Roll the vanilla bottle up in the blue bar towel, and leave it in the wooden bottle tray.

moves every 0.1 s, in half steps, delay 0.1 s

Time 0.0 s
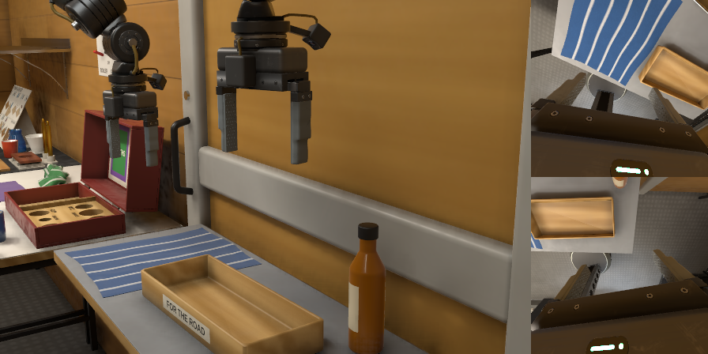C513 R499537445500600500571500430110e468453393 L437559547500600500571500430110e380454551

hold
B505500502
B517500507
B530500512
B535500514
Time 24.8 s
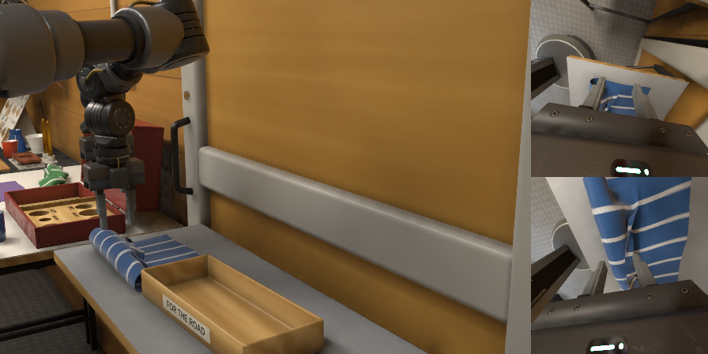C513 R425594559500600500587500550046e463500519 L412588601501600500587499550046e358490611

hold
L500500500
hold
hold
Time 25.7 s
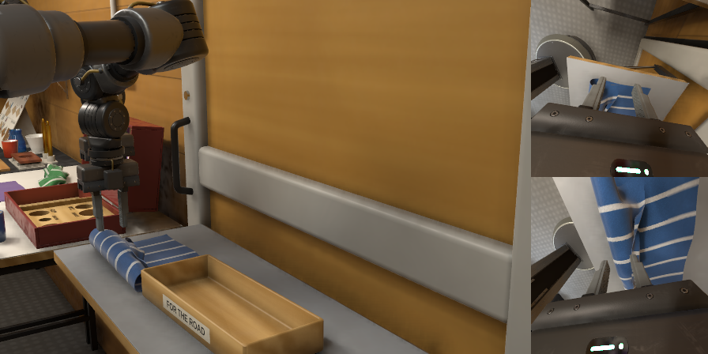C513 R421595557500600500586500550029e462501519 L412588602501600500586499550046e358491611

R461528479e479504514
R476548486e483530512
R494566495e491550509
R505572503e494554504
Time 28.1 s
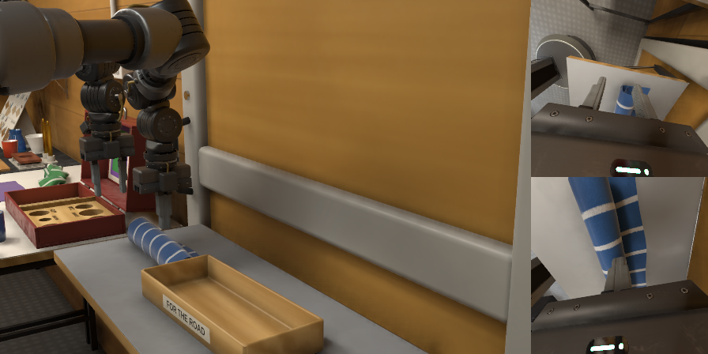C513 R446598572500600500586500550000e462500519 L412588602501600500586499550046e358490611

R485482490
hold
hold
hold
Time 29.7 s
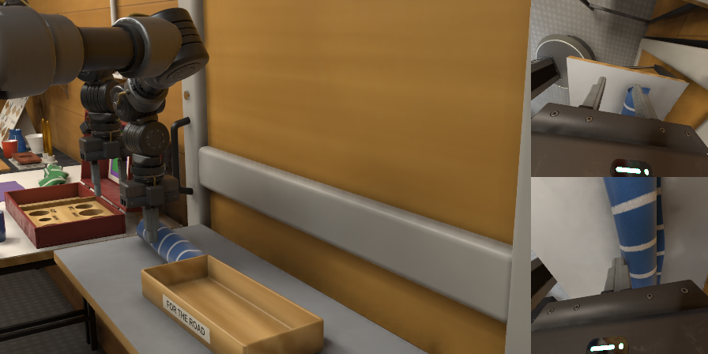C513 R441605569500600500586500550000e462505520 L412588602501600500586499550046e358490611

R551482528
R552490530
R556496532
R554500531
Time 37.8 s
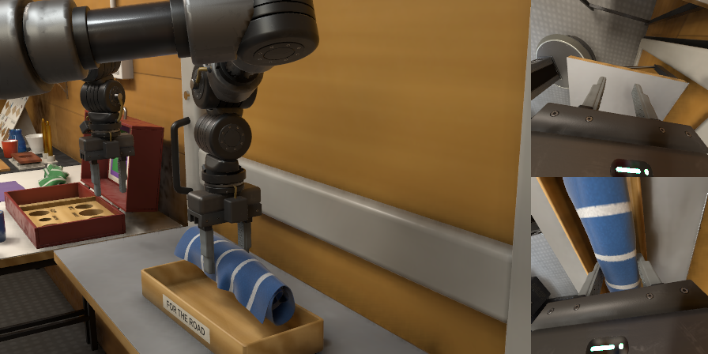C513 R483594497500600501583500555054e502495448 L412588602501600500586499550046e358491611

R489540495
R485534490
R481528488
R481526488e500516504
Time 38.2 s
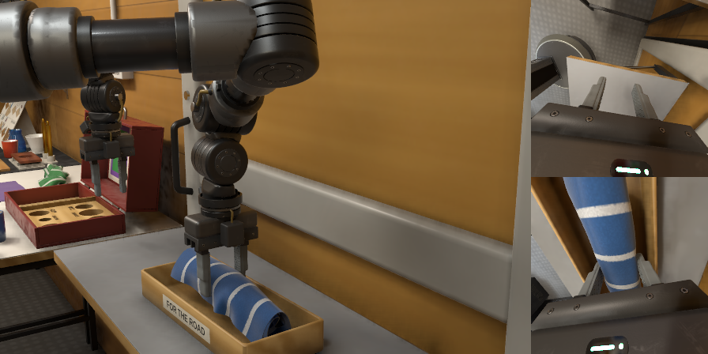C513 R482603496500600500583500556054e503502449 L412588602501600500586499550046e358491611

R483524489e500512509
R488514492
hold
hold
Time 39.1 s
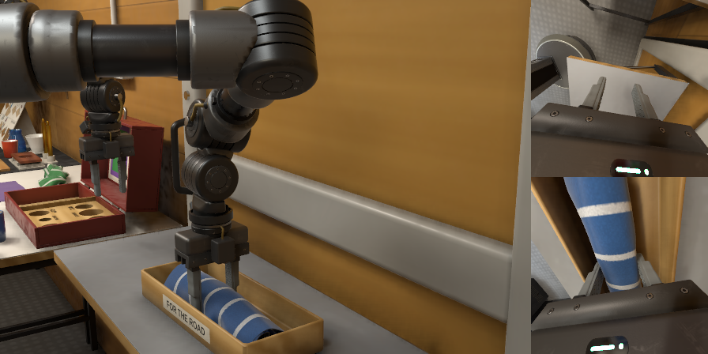C513 R478609494500600501583499556058e503505450 L412588602501600500586499550046e358490611

hold
R500488500
R500462500
R498436499
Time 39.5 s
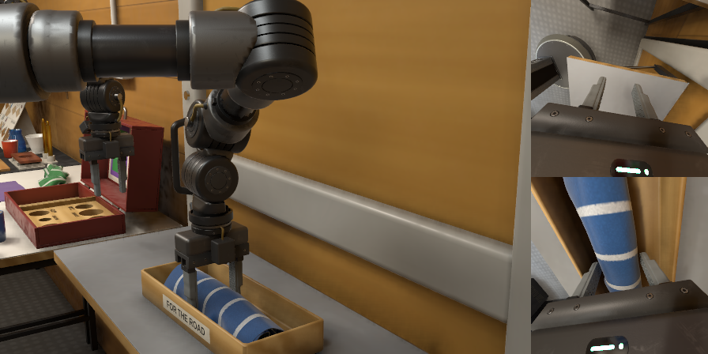C513 R478608494500600501583500556068e503505450 L412588602501600500586499550046e358490611

R496420498
R491412496498500499508
R484404492e494432486
R479400488500500500516e487426480
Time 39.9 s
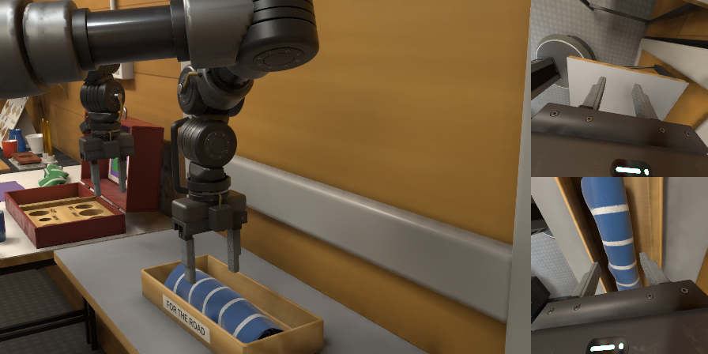C513 R477593494501600501583499556068e503495446 L412588602501600500586499550046e358490611

R478398487
R478408487499500502504
R481424488
R487452494
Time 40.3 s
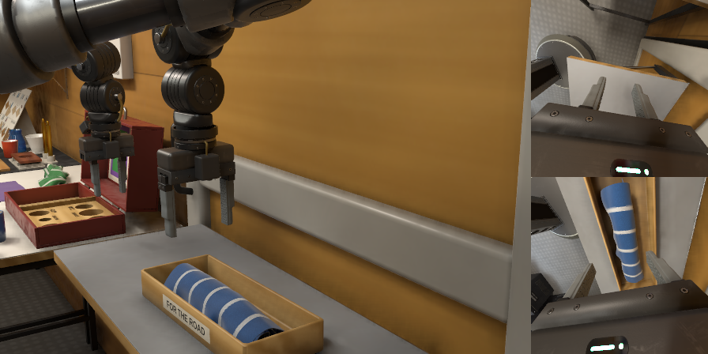C513 R473573491501600501583499556088e500481441 L412588602501600500586499550046e358491611

R495476497
hold
hold
hold
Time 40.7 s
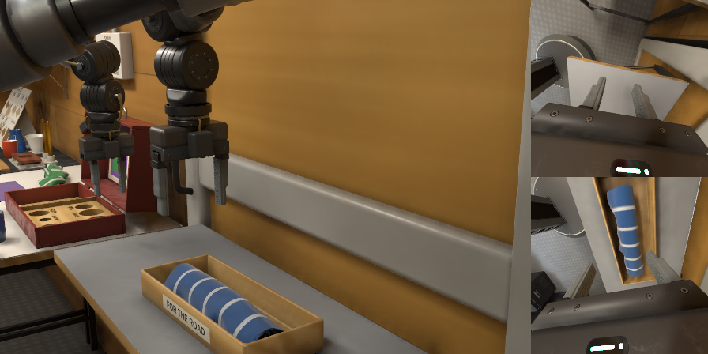C513 R471566490500600500583500556088e499477440 L412588602501600500586499550046e358491611

hold
hold
hold
hold
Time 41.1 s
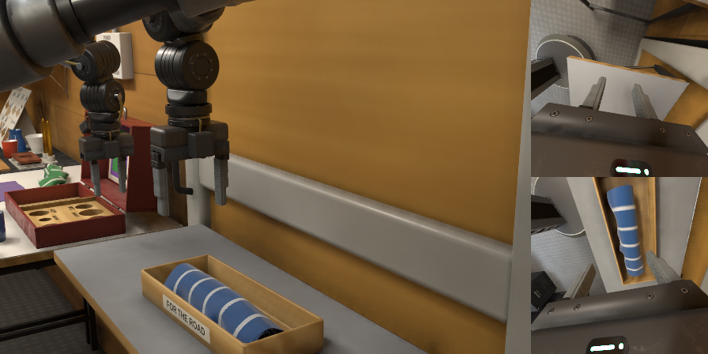C513 R471566490500600500583500556088e499477440 L412588602501600500586499550046e358491611

hold
hold
hold
hold
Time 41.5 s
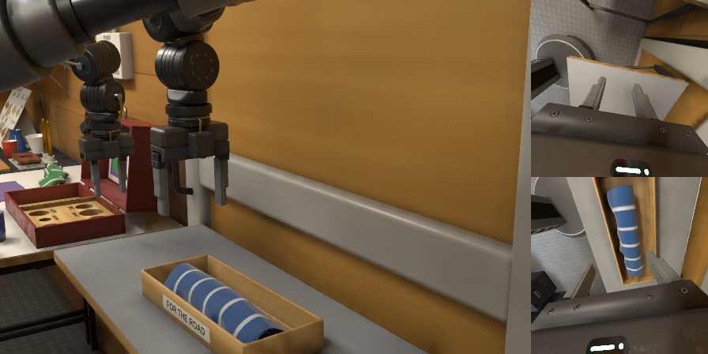C513 R471566490500600500583500556088e499477440 L412588602501600500586499550046e358491611

done
